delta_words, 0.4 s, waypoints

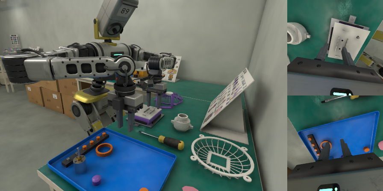R -55 270 450, 0 100 1, 86 0 -50, 34. L 60 289 690, 1 100 0, -86 1 51, 44. Base. Camera 375, 1 33 94, 100 -3 0

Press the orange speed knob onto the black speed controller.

R left 2 up 1 away 1 tipaway 0 L left 2 up 1 away 2 tipaway 0 B498500500
